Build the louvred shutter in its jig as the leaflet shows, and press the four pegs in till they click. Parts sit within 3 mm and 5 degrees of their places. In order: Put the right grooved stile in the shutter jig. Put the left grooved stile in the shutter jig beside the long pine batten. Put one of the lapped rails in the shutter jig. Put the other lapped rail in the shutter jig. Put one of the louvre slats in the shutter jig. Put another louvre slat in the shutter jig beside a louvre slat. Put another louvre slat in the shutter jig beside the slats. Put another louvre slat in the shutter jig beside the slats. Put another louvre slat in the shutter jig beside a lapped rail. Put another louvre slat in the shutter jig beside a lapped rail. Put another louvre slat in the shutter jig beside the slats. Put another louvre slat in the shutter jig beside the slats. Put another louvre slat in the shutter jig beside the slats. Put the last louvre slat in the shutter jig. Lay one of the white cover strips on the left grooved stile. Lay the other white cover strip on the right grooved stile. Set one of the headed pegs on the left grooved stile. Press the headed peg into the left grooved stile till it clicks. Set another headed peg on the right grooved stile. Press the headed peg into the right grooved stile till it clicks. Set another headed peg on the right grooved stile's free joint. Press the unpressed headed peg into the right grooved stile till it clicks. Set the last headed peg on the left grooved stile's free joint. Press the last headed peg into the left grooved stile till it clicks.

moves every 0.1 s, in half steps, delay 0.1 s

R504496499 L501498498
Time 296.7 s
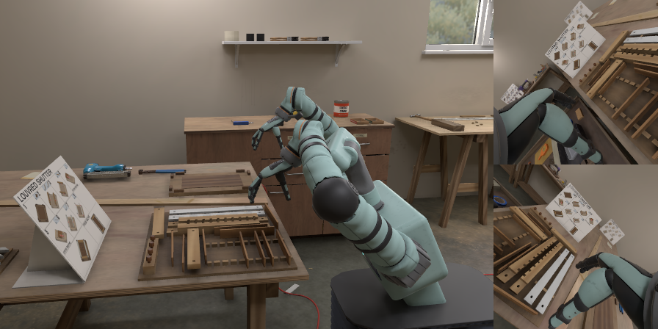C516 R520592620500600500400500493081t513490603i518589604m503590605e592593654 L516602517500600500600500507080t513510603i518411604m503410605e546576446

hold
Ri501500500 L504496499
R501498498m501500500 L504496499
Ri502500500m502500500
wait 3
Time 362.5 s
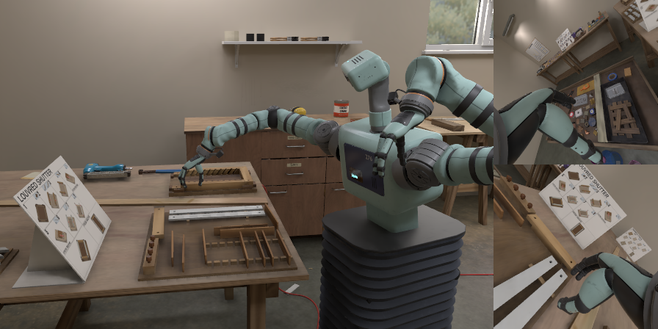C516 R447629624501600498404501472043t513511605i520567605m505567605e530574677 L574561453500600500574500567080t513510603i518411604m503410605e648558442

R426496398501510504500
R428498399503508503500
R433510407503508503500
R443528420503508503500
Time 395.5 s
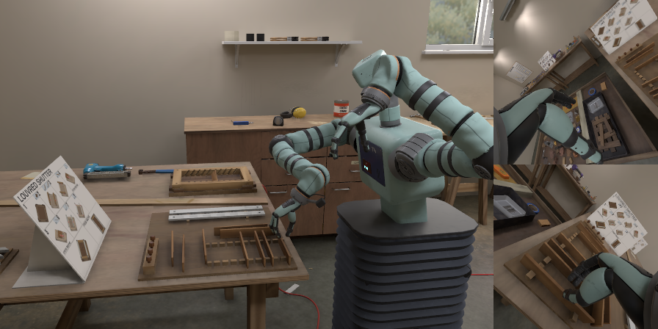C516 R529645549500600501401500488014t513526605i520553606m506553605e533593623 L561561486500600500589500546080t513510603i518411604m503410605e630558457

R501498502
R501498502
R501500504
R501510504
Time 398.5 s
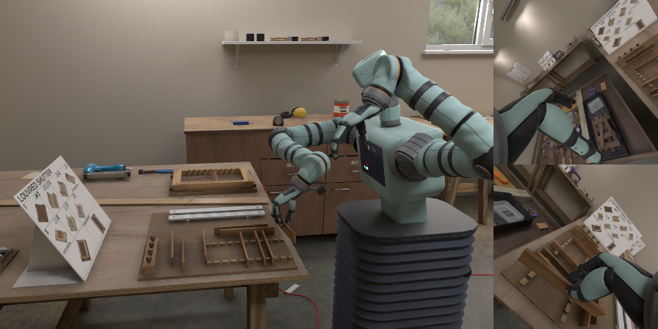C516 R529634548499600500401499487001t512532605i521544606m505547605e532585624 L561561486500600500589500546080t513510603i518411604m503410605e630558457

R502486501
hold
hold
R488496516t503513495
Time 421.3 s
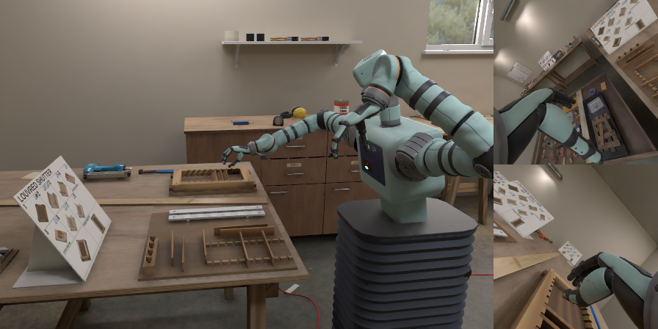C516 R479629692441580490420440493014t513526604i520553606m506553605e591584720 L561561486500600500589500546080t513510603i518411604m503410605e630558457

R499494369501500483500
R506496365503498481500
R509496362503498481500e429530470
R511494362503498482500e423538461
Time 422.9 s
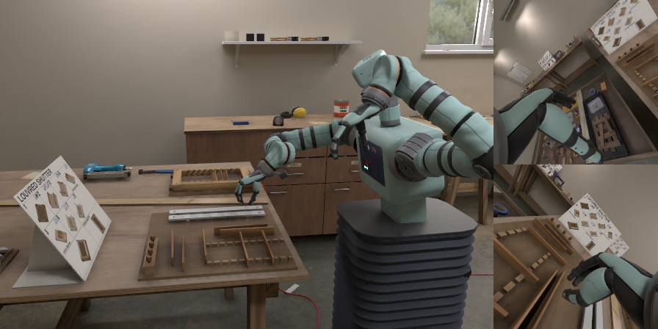C516 R502629575488599498401488488014t513526604i520553606m506553605e532597657 L561561486500600500589500546080t513510603i518411604m503410605e630558457

R560504388500498485500
R556516395501498487500
R542542426500500492500
R524564460499500496500
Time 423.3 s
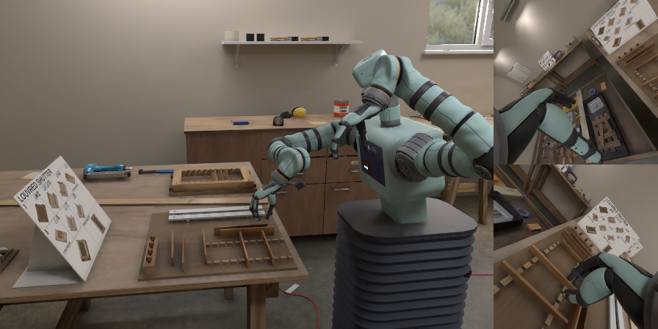C516 R514632550498600501401498487014t513526604i520553606m506553605e532596630 L561561485500600500589500546080t513510603i518411604m503410605e630558457

R511560487
R502544501
R501522504
hold
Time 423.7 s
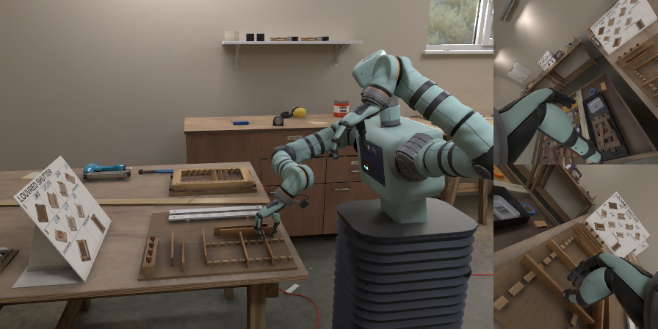C516 R516644547499600500401500487014t513526604i520553606m506553605e535603625 L561561486500600500589500546080t513510603i518411604m503410605e630558457

hold
hold
hold
hold
R502498506
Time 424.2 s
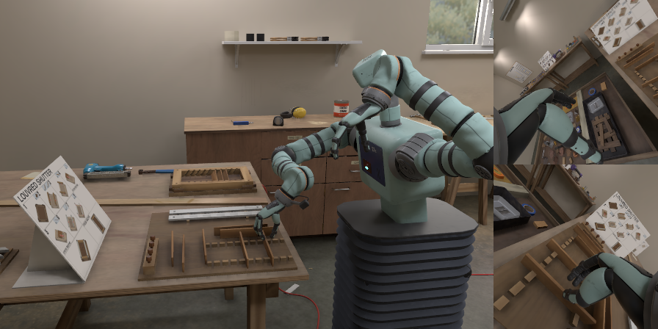C516 R516645547499600500401499487014t513526604i520553606m506553605e535603625 L561561485500600500589500546080t513510603i518411604m503410605e630558457

R502498506
hold
hold
R501510502t500501500i500499500
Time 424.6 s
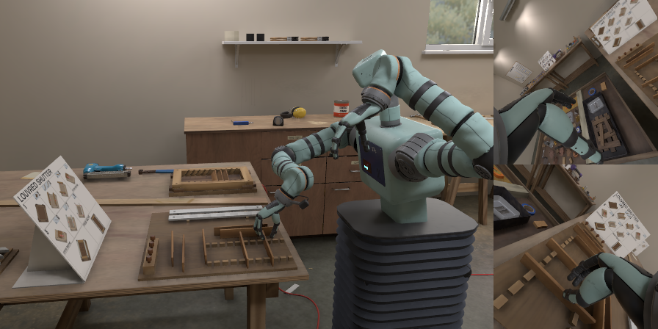C516 R516645547499600500401499487014t513526604i520553606m506553605e535604625 L561561486500600500589500546080t513510603i518411604m503410605e630558457

R502522501
R503526503
R503524503
R501512502
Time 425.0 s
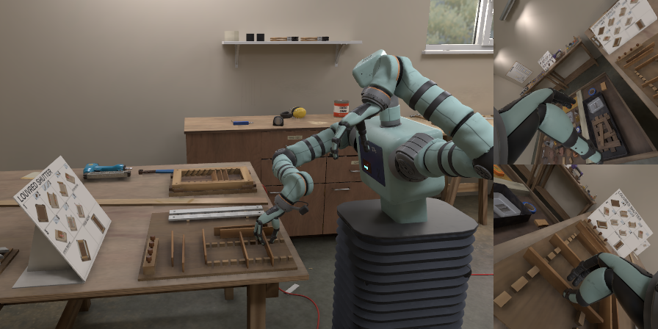C516 R516650547499600500401499487013t513527604i520552606m506553605e536606626 L561561486500600500589500546080t513510603i518411604m503410605e630558457

R501502502
hold
hold
Rt500502500i500496500m499497500
Rt500505500i500493500m499495500
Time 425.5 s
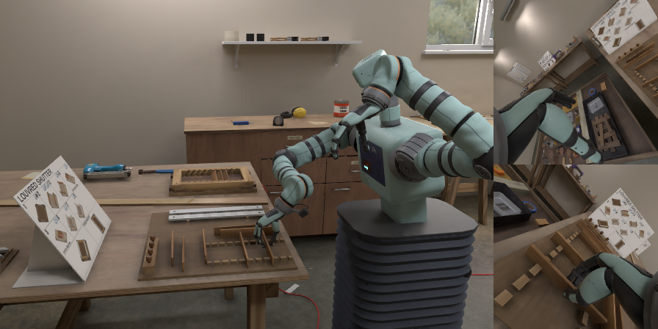C516 R516651547499600500401499487013t513527604i520552606m506553605e536607626 L561561486500600500589500546080t513510603i518411604m503410605e630558457

Rm500495500
Rt500505500i499493499m500494500
Rt499500500i499497499m500495500
Rt500501499i499497499
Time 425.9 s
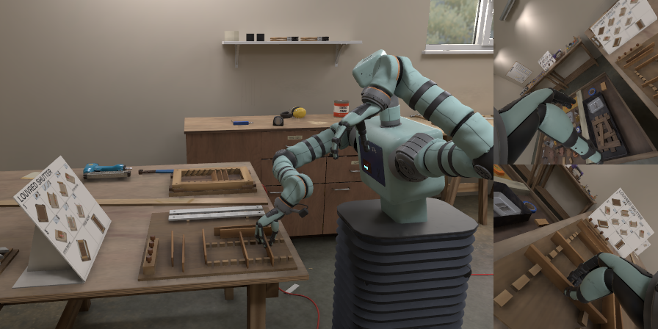C516 R516651547499600500401499487003t513530605i520546606m505546606e536607626 L561561486500600500589500546080t513510603i518411604m503410605e630558457

Rt500507498i499496499m500499499
Rt501512496i499495498m500498497
R503494503t502515495i499493497m500496497
R503482503i498493497
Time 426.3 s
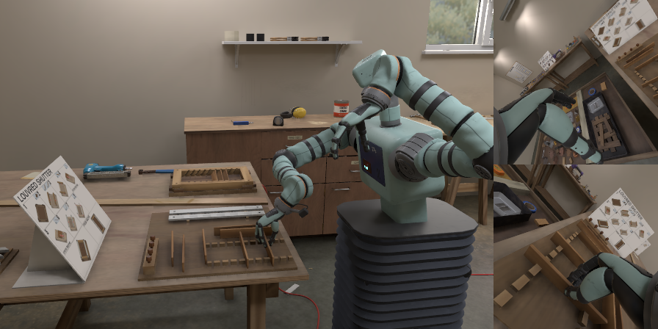C516 R516651547499600500401499487002t513530605i520545606m505546605e536607626 L561561486500600500589500546080t513510603i518411604m503410605e630558457

R502468501i498492497m499495498
R502456501t501512496
R502444501
R502430501
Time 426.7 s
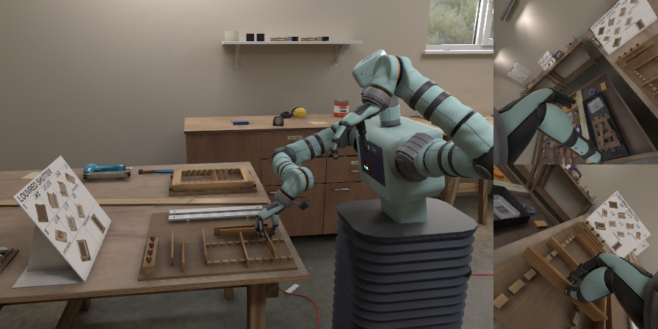C516 R516644547499600500401499487001t513531604i521545606m505546605e535604626 L561561486500600500589500546080t513510603i518411604m503410605e630558457

R502424501
R501436502
R501456502
R501478504
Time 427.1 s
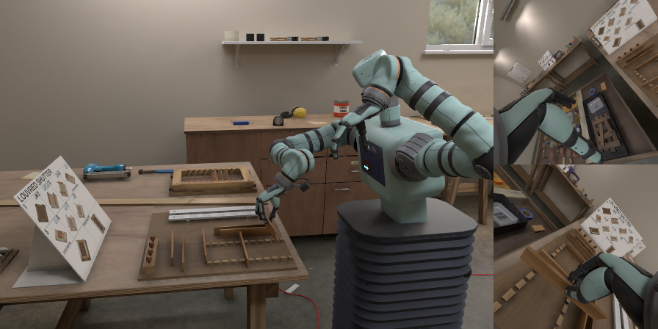C516 R516630547499600500401499487001t512531604i521544606m505546605e533597625 L561561486500600500589500546080t513510603i518411604m503410605e630558457

R503492503
R502496501
hold
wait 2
R490496517
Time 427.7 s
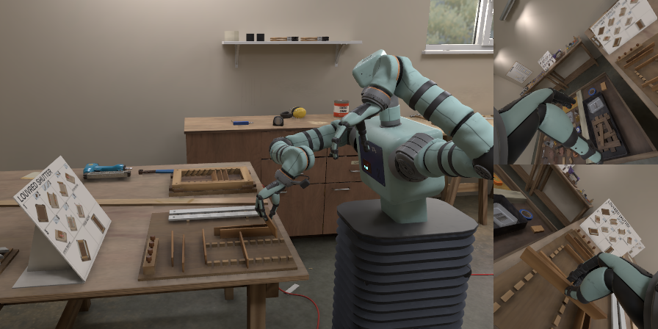C516 R516629547499600500401499487001t512531604i521544606m505546605e533595625 L561561486500600500589500546080t513510603i518411604m503410605e630558457

R477496536499500502500
R456496560498502507500
R436498584497502511500
R426498599497502511500
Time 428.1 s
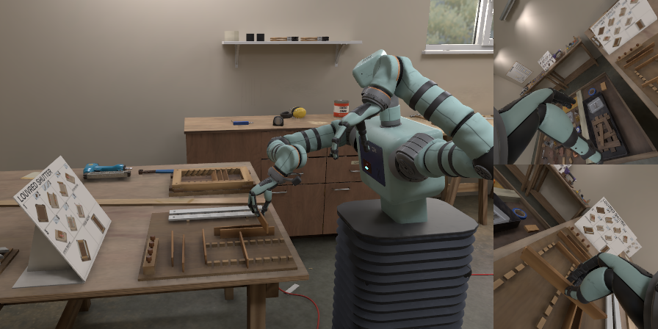C516 R508629557496600499401496488001t512531604i521544606m505546605e531596632 L561561485500600500589500546080t513510603i518411604m503410605e630558457

R422498607497502511500
R423498611497504513500
R427496612496504516500
R435496616496502516500e523498604
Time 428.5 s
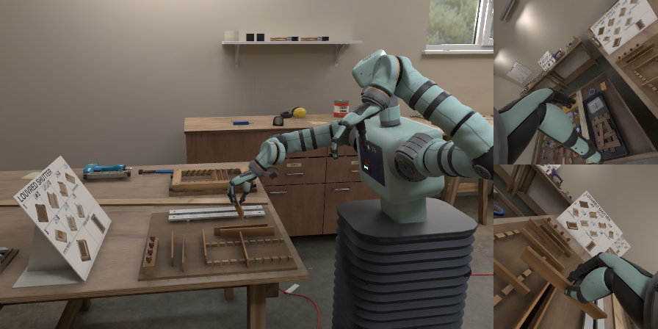C516 R491629580486599496401486490001t512531604i521544606m505546605e532599655 L561561486500600500589500546080t513510603i518411604m503410605e630558457

R440498620498502515500e530494602
R447498625498504515500e538492599
R454498627496504516500
R462498631496502516500
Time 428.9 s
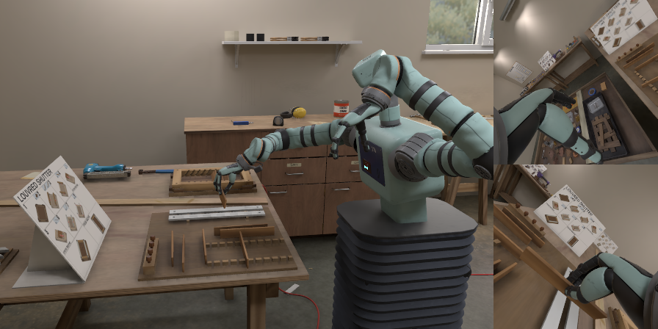C516 R477629607475597494404474493001t512531604i521544606m505546605e538597678 L561561486500600500589500546080t513510603i518411604m503410605e630558457

R470498633496502516500t503512496m500494497
R479498634496502516500
R488498634496504516500
R496498636496504516500e573466569
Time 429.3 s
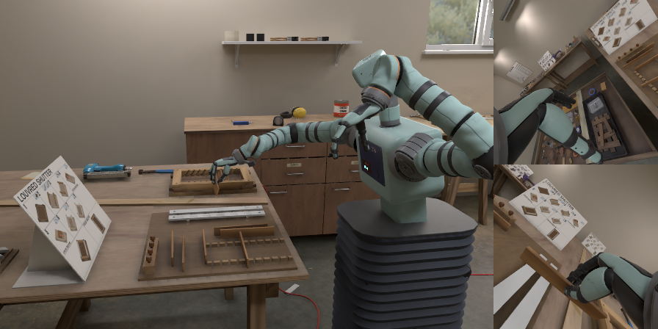C516 R470629636463593492407463495001t513531604i521544606m505546605e552595698 L561561486500600500589500546080t513510603i518411604m503410605e630558457

R505498636496502516500
R514498633498502515500
R522498633498502515500
R528500631496502516500
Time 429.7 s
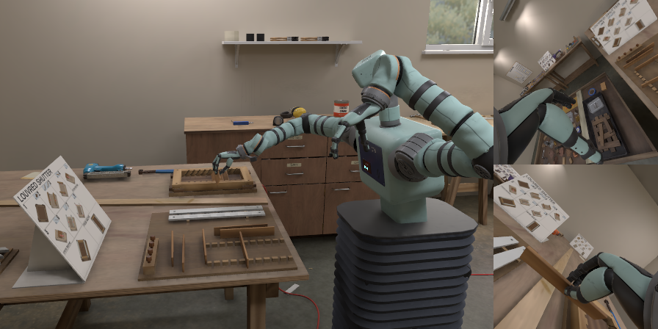C516 R471629667452588491412452497001t513531604i521544606m505546605e570587712 L561561486500600500589500546080t513510603i518411604m503410605e630558457

R536500629498502515500
R543500625498502515500
R547500618497502513500
R550500619497502513500
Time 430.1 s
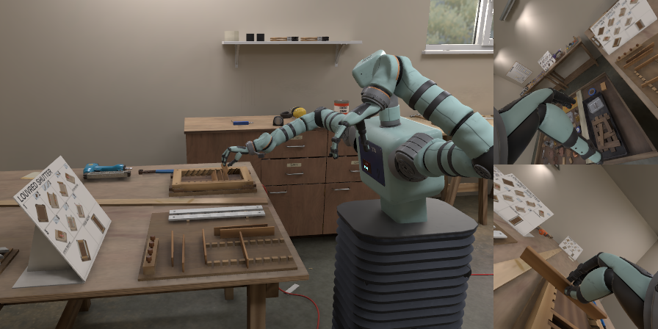C516 R479629695443582490418443499001t513531604i521544606m505546605e587581719 L561561486500600500589500546080t513510603i518411604m503410605e630558457

R552502620497502513500
R546518606499504513500
R534536576499504511500
R517542539
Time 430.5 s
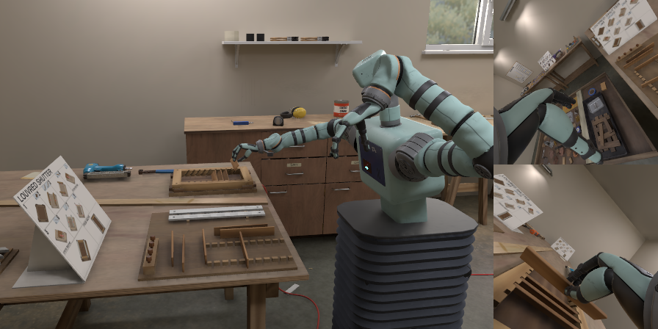C516 R489632718437577489423436500001t513531604i521544606m505546605e604594722 L561561486500600500589500546080t513510603i518411604m503410605e630558457

R506538513
R502522501
hold
hold
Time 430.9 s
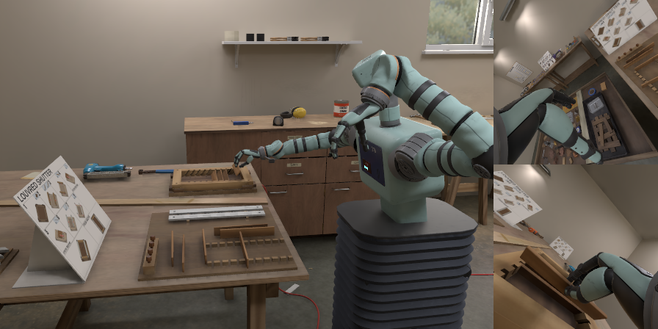C516 R490639722435576489424435501001t513531604i521544606m505546605e607605720 L561561486500600500589500546080t513510603i518411604m503410605e630558457

hold
R502498499
R499500498
R495506497
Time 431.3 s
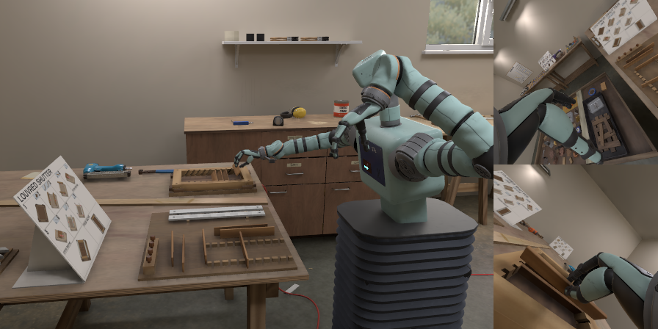C516 R490639721435575489424435501001t513531604i521544606m505546605e607606720 L561561486500600500589500546080t513510603i518411604m503410605e630558457

R495510497
R498512499
R500508500
R501502504
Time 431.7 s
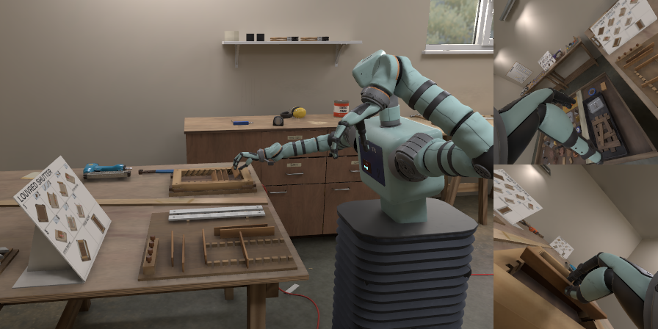C516 R489642721435575489424435501001t513531604i521544606m505546605e606608719 L561561486500600500589500546080t513510603i518411604m503410605e630558457

R504500505
R502500501502500501500
R501502498506502500500
R501502498506502500500
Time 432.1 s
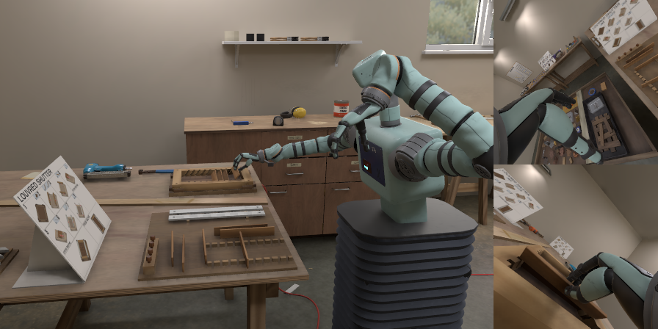C516 R489643722435575491424435500001t513531604i521544606m505546605e605610718 L561561486500600500589500546080t513510603i518411604m503410605e630558457

R501502498
R497506497
R491510496
R487514497
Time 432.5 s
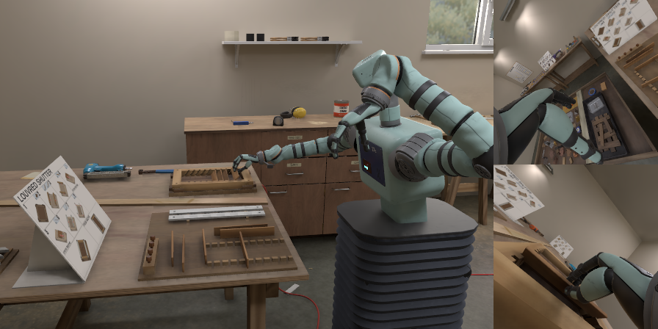C516 R488645721435575493424435499001t513531604i521544606m505546605e605611718 L561561486500600500589500546080t513510603i518411604m503410605e630558457

R487516497e484528486
R487516497e484528486
R489512499e485516490
Re491506496
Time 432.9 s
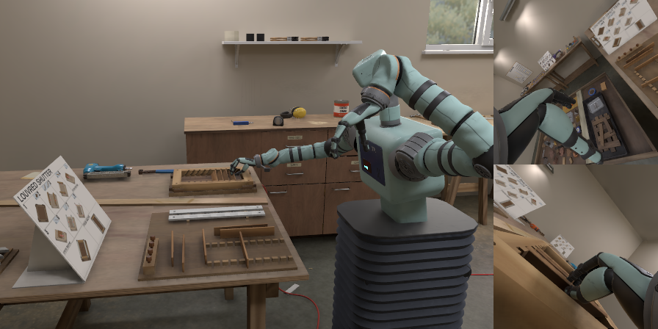C516 R485649721435575493424435499001t513531604i521544606m505546605e601616715 L561561486500600500589500546080t513510603i518411604m503410605e630558457

R501498498
hold
R502496499
hold
hold
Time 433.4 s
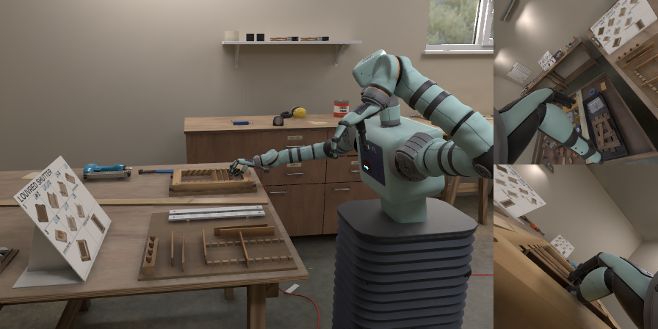C516 R484649721435576493424435499001t513531604i521544606m505546605e601616715 L561561486500600500589500546080t513510603i518411604m503410605e630558457

R503496497t503513496
hold
hold
Rt503510497i498494498m499495498
